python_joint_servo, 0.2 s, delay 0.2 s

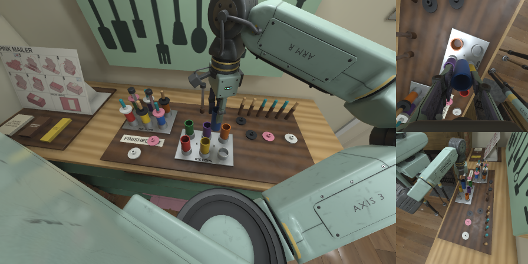R joints 49 111 -57 123 -54 103 -43, 528 112 217, 1 0 -100, -79 -61 -1, 34. Torso joints 612. Base. Head 26 52. Camera 223 33 514, 55 27 -79, 44 -90 0
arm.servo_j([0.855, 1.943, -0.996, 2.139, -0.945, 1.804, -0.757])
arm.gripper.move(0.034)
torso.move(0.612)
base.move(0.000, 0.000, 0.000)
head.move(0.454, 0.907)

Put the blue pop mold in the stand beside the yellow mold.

arm.servo_j([1.048, 1.836, -0.990, 2.329, -0.969, 1.780, -0.763])
arm.gripper.move(0.030)
